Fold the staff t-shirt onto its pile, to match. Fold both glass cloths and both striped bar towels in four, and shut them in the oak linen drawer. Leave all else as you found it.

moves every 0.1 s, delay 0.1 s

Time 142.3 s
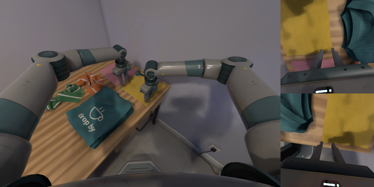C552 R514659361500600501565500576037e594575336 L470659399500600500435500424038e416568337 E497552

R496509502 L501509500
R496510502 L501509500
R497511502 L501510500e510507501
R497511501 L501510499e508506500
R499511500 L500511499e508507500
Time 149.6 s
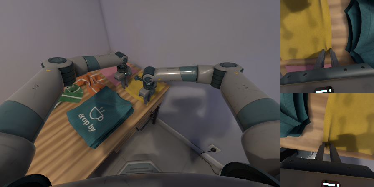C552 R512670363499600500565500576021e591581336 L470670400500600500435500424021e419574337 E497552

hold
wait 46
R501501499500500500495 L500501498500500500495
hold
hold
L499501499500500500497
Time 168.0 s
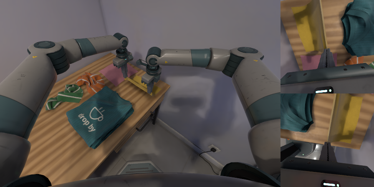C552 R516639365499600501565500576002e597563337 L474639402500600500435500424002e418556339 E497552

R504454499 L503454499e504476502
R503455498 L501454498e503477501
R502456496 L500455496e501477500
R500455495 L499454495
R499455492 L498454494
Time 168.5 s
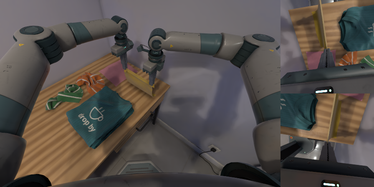C552 R518620365499600501565500576002e599552337 L475620402500600500435500424002e417545338 E497552

R498455490 L497455492
R497455489 L496455490
R496455488 L494455488e496476497
R495458487 L494457487e494476495
R495462487 L493461488e494479495
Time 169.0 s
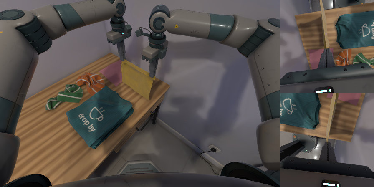C552 R516600361499600501565500576002e598541337 L473600398500600500435500424002e413534336 E497552

R496469488 L494469489e495486496
R497478491 L495478492e497491497
R498488494 L497488495e501494499
R500495497
L499498499
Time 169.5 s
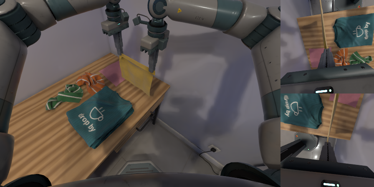C552 R515591358499600501565500576002e597535337 L472591395500600500435500424002e411529335 E497552

R501499499
hold
hold
hold
B498503506
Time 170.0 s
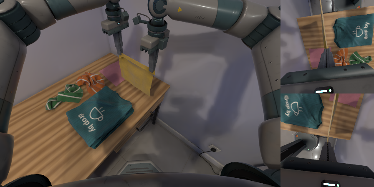C552 R515591358499600500565500576002e597535337 L472591395500600500435500424002e411529335 E497552

B496508517
B493513529
B489517539
B486521549
B484525558
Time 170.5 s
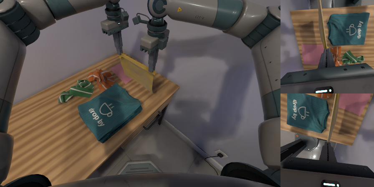C552 R514591357499600500565501576002e596535337 L472591395500600500435500424002e410529334 E497552

L498499498 B482528566
B481531571
B479532576
B478533578
B478533579
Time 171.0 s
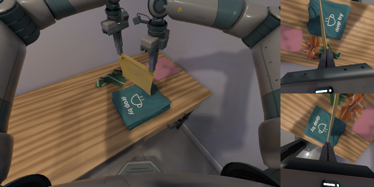C552 R515591357499600500565501576002e597535336 L472591394500600499435500424002e411529334 E497552

B479533578
B479532575
B480530570
B482527564
B485523556
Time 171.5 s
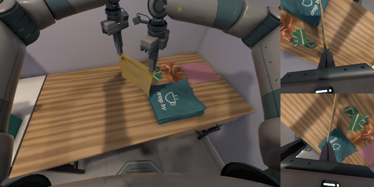C552 R515591357500600500565500576002e598535337 L472591395501600500435500424002e412529335 E497552

B488520547
B491516537
B493511526
B496506515
hold
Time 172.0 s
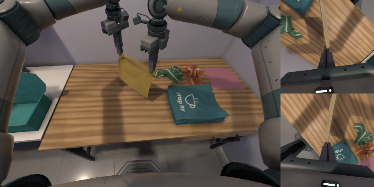C552 R515591358500600500565500576002e598535337 L472591395501600500435500424002e412529335 E497552

hold
hold
hold
hold
hold
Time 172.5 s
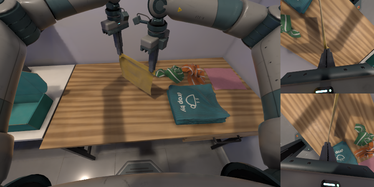C552 R515591358499600500565500576002e597535337 L472591395500600500435500424002e411529335 E497552

hold
hold
R500499499 L500499499500500500500
R500499499500500500500
R500500498500499500500 L499500497500499500500
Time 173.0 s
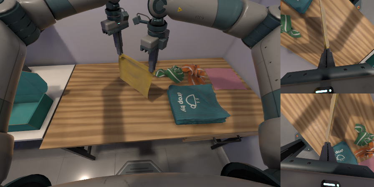C552 R515591358499600500565500576002e597535337 L472591395501600499435500424002e411529335 E497552

R502501498500498500500 L498501494500497500500
R504504497500495500500 L497503490500495500500
R506506497500492500500 L495506485500492500500
R507508496500490500500 L494508480500490500500
R508509496500488500500 L494509476500488501500
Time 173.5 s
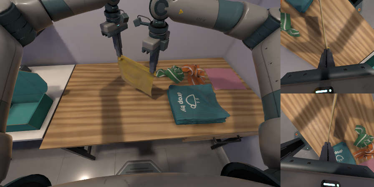C552 R516593357499600500558500581002e599537337 L471593390501600500441500419002e406529334 E497552

R507509495500487500500 L494509474500487500500
R507510495500486499500 L494510473500486500500
R507509496500486499500 L494510473500486500500e482502493
R507510497500486500500 L494511472499486500500e485501494
R507510497500487500500 L496510472499486500500
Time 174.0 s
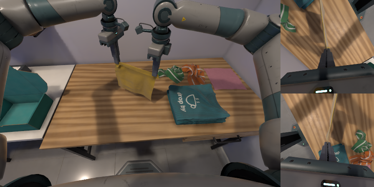C552 R519597356499600500540500592002e602541336 L468597379501600500459501409002e398530331 E497552

R506510496500487500500 L496510472499486500500
R505509497500487500500 L497510472500486501500
R505509497500486500500 L497510471499486500500
R504510497500486500500 L498510471499487500500
R504510497500486499500 L498510471499487500500
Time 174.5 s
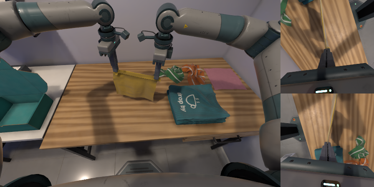C552 R522602355498600500520500598002e605544335 L467602368501600500479500402002e391531328 E497552

R503510497500487499500 L499510471500486500500
R503509498501487500500 L500510471500486500500
R502509498501487500500 L500510471499486500500e495500497
R502509498500487500500 L500510473499487501500e497499498
R501508498500489500500 L501508476499489501500
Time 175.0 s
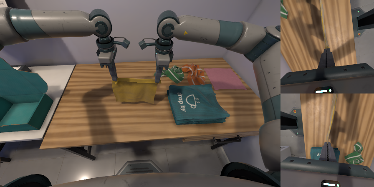C552 R523607354499600500500500600002e606547335 L467606356501600500499500400002e387531326 E497552

R501506498500492500500 L500506482500492500500
R500503499500495500500 L500504488500495500500
R500501499500497500500 L499502493500497500500
hold
L500499498
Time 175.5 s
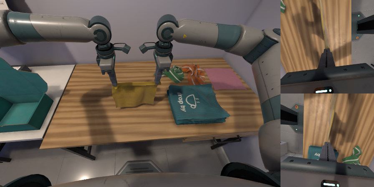C552 R523609354499600500492500600002e606549335 L467608351500600500507500400002e386532325 E497552

hold
hold
hold
hold
hold
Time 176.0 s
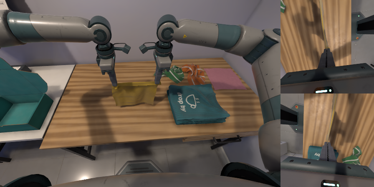C552 R523609354499600500492500600002e606549335 L467608351500600500507500400002e386532325 E497552

hold
hold
hold
hold
hold
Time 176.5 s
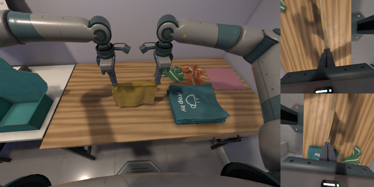C552 R523609354499600500492500600002e606549335 L467608351500600500507500400002e386532325 E497552

hold
hold
hold
hold
hold
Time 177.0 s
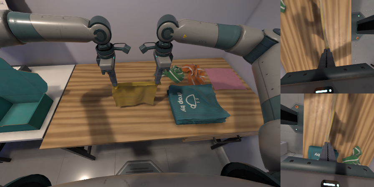C552 R523609354499600500492500600002e606549335 L467608351500600500507500400002e386532325 E497552

hold
hold
hold
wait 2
R500501501 L499501502
R500504505 L499504505
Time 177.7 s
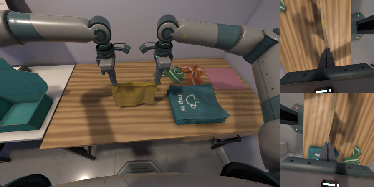C552 R523609354499600500492500600002e606549335 L467608351500600500507500400002e386532325 E497552

R500509510 L499509510
R499512515 L499513515
R499515518 L499516518
R499517520 L499518519
R499518520 L499518520
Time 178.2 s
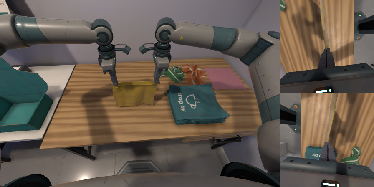C552 R522614360499600499492501600002e604552335 L466614357500600499507499400002e388536327 E497552

R499519519 L499519520
R499519519 L498519520
R498519520 L498519519
R498520520 L498520519
R498520519 L498520519
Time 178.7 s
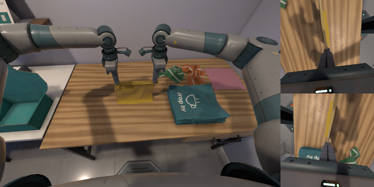C552 R522623370499600499492501600002e600557337 L466622366500600499507499400002e391542329 E497552

R499520519 L498520519
R498519519 L498520519e511511506
R498519519e487509504 L498519519
R498519520e487507504 L498519519
R498519520 L498519519
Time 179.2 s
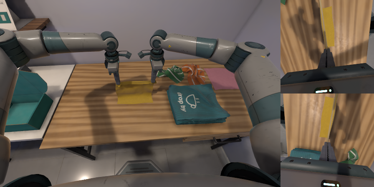C552 R521632379499600499492501600002e596561338 L465632375500600499507499400002e395547331 E497552

R498520519 L498520519
R498519519 L499520520
R499519519 L499520520
R499519519 L499519520
R499519520 L498519519
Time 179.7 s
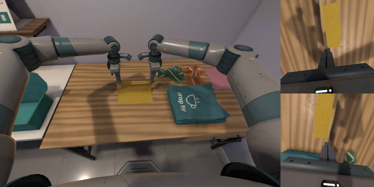C552 R520641388499600499492501600002e590565339 L465641384500600499507499400002e400554333 E497552

R498518519 L498518518
R498517517 L498517516
R499513513 L499513513
R499509509 L500509509
L500504504
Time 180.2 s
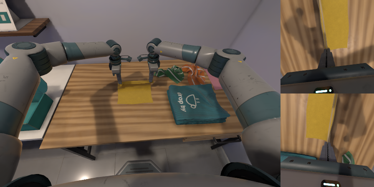C552 R520649396499600499492501600002e584569340 L464649392500600500507500400002e405559335 E497552

L500501501
hold
hold
hold
R500499496 L500499496
R500500493 L500499492
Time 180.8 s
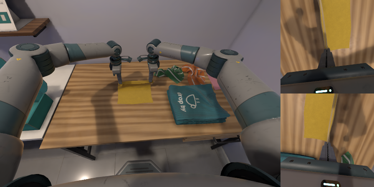C552 R520649397499600500492500600002e584569340 L464650393500600500507500400002e405559335 E497552

R500500487 L499500487
R500501483 L499500483
R500502480 L499502480e492500497
R500503478 L500503479e494499498
R500504478 L500504479
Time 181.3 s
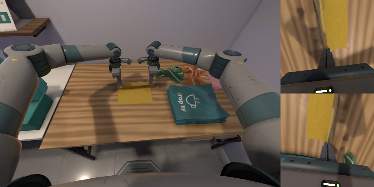C552 R520650391499600500492500600002e588570339 L464651387500600500507500400002e401559333 E497552

R500505479 L500505479
R499507480 L499507479
R499509481 L499509480
R500512481 L499511481
R500513482 L500513482
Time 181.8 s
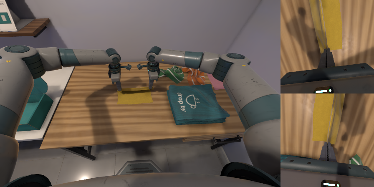C552 R519654382499600500492500600002e592573338 L464654378500600500507500400002e396560332 E497552

R500514483 L501514483
R500514485 L500514485
R500512488 L500512488
R500508492 L499508492
R500504496 L500504495
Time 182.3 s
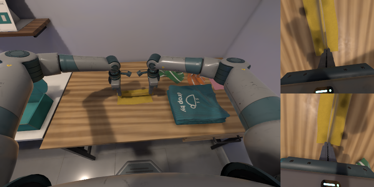C552 R519660376499600500492500600002e594577336 L464660372500600500507500400002e395564331 E497552

hold
hold
hold
R500498496501500500510 L500499496500500500510
R500498493501500500526 L500499493500500500526
